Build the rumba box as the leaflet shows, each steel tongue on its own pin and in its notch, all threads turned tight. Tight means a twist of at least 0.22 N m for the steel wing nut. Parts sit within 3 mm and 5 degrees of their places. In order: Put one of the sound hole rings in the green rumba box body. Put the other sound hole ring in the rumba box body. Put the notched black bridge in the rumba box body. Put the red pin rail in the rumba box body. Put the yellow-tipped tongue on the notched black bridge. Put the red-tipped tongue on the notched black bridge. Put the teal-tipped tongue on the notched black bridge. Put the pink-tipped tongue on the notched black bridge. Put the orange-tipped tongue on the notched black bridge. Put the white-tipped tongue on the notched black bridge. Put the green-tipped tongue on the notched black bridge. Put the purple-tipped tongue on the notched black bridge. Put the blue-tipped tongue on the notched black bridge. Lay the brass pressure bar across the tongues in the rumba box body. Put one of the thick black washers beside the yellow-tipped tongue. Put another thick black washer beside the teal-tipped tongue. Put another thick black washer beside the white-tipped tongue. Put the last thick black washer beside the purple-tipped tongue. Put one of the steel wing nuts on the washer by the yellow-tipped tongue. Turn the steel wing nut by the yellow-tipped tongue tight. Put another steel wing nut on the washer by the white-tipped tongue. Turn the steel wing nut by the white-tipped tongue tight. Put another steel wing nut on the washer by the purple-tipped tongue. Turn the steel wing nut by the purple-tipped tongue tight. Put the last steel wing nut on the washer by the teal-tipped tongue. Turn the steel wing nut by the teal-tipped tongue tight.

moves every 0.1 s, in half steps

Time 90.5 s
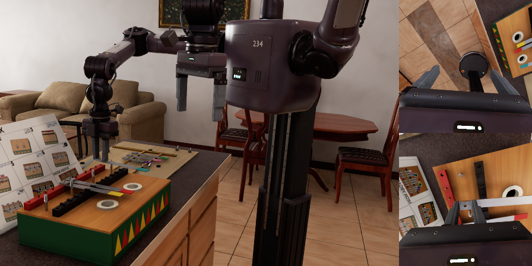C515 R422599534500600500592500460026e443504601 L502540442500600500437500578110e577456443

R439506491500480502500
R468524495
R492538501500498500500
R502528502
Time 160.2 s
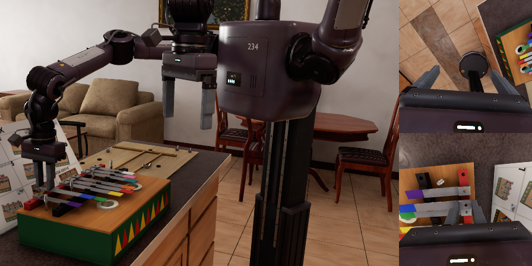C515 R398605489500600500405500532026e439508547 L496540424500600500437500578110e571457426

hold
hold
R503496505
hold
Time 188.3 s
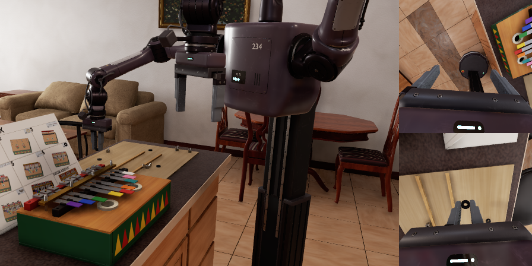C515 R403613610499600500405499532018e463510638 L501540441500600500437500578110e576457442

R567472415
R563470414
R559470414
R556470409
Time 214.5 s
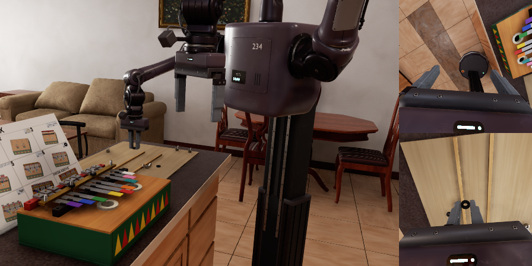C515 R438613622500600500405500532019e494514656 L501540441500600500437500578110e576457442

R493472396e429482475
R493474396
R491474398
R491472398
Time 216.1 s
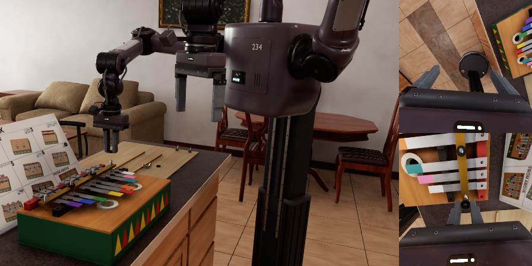C515 R430596549500600500405500532019e448503616 L501540441500600500437500578110e577457443

hold
R502500500
R500500502
hold
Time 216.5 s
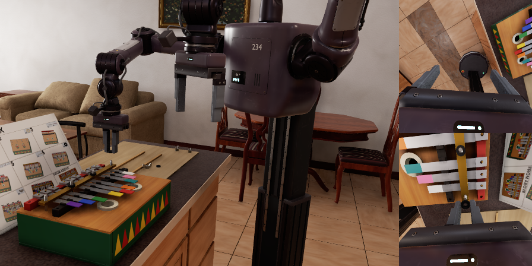C515 R430596549500600500405500532019e448503616 L501540440500600500437500578110e576457443

hold
hold
hold
R504512499
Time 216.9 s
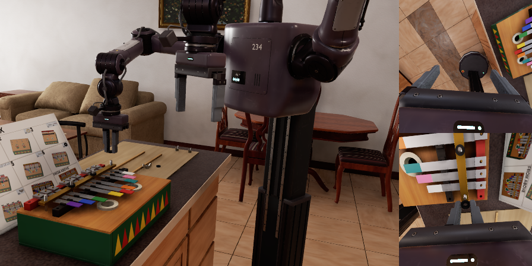C515 R430596549500600500405500532019e448503616 L501540441500600500437500578110e577457443

R504524499
R504528501
R504524501
R504520499
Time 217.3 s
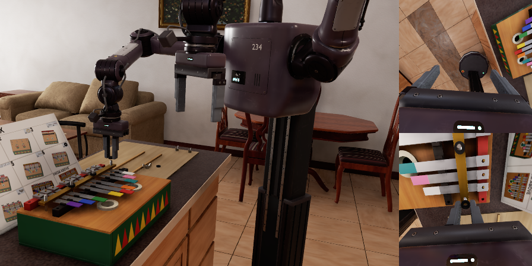C515 R430602549500600500405500532019e448505615 L501540440500600500437500578110e576457443

R504518499
R502520500
R502520500
R502514500
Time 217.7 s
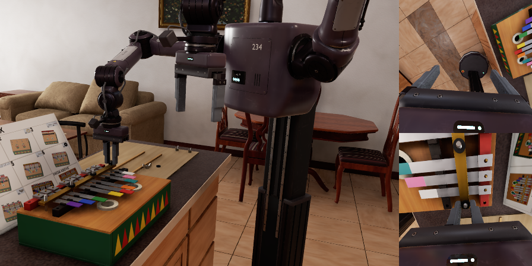C515 R430607549500600500405500532019e447506614 L501540441500600500437500578110e577457443

hold
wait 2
R502500500500500500510
R502500500500500500509
hold
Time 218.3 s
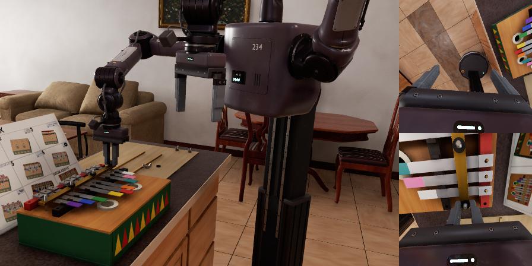C515 R430607549500600500405500532019e447507614 L501540441500600500437500578110e576457443

hold
hold
hold
hold
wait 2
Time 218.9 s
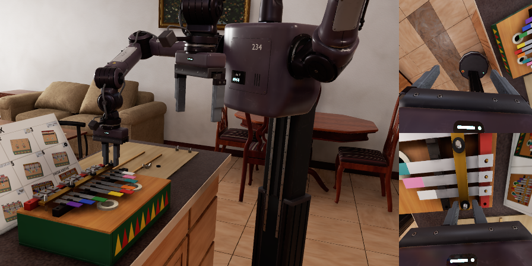C515 R430607549500600500405500532028e447507614 L501540441500600500437500578110e577457443

R504498501
R504496501
R504496501
hold
hold
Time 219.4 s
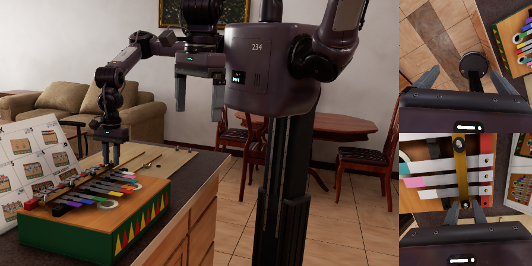C515 R430607549500600500405500532028e447507614 L501540441500600500437500578110e577457443

R504478503
R507460509
R514468530
R524492556
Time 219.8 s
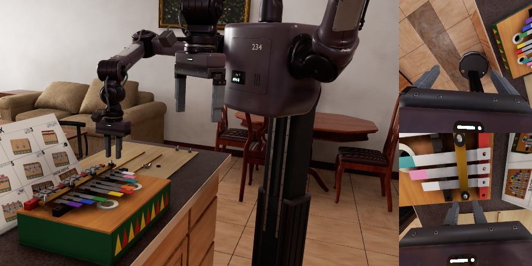C515 R432602553500600500405500532028e449506619 L501540440500600500437500578110e577457443

R529512577
R533524590500500500506
R534528594
R536528594
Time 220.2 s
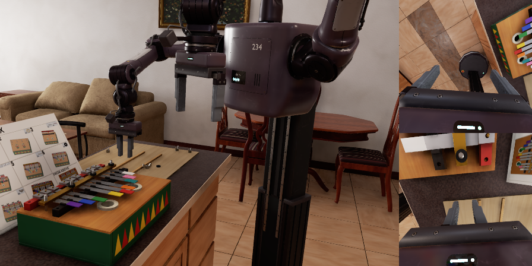C515 R438606570500600500405500532028e461509635 L501540441500600500437500578110e577457443

R537526592
R535526590
R535526592
R537528592e584508547
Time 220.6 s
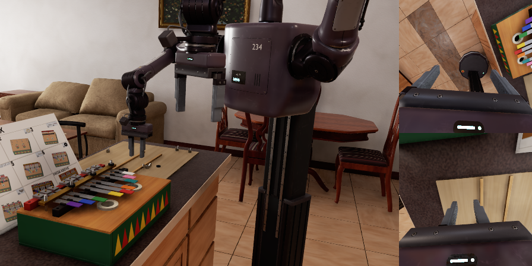C515 R446613594500600500405500532034e478511649 L501540441500600500437500578110e576457443

R535528592e585508541
R535528592e580498532
R536528594e577492526
R535526592e572488521
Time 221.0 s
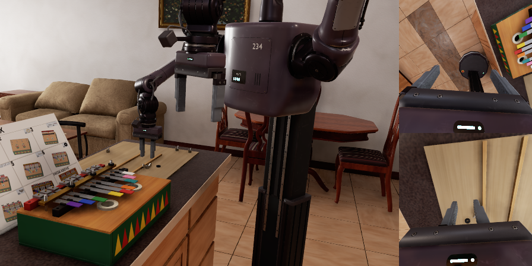C515 R454620614500600500405500532034e497511657 L501540441500600500437500578110e576456443

R533526590e564488516
R533526590e555488510
R534526586e547490507
R529522577
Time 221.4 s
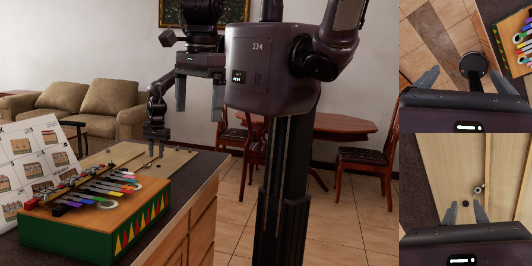C515 R460626634500600500405500532034e510508659 L501540441500600500437500578110e576457443

R519512545
hold
R502498498
hold
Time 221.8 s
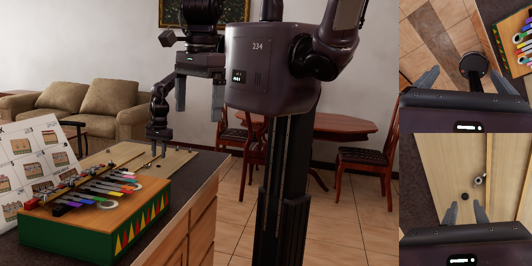C515 R462627637500600500405500532034e513507659 L501540441500600500437500578110e576456443

hold
hold
R502518500
R502536498
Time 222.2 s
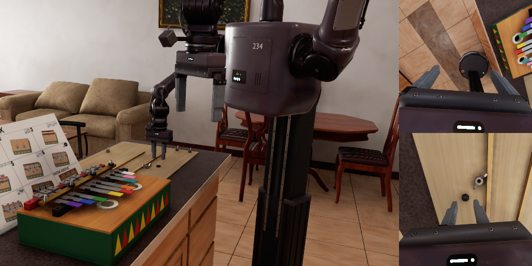C515 R462630637500600500405500532034e512508659 L501540441500600500437500578110e576456443

R502542498
R502540498e480524497
R502526498e492520499
R504510501e492506499
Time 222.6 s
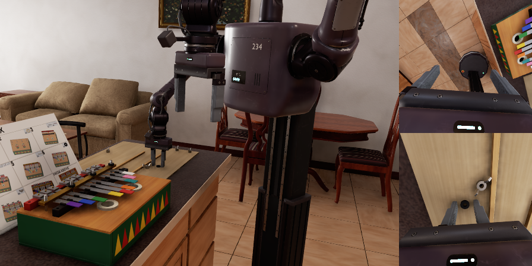C515 R462637637500600500405500532034e508512659 L501540441500600500437500578110e576457443

hold
hold
hold
R502498498500500502466
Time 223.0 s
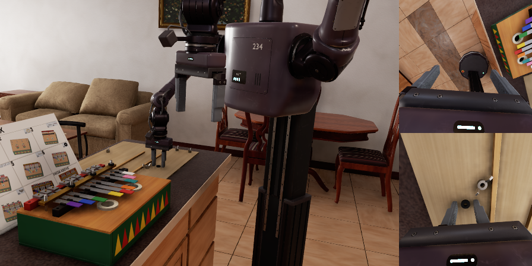C515 R462637637500600500405500532034e507512659 L501540441500600500437500578110e576457443

hold
R502500500
hold
hold
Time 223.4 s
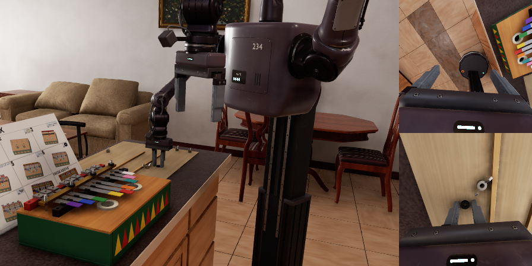C515 R462637637499600500405499532019e507512659 L501540441500600500437500578110e576457443

hold
hold
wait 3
R502472498
R501448492
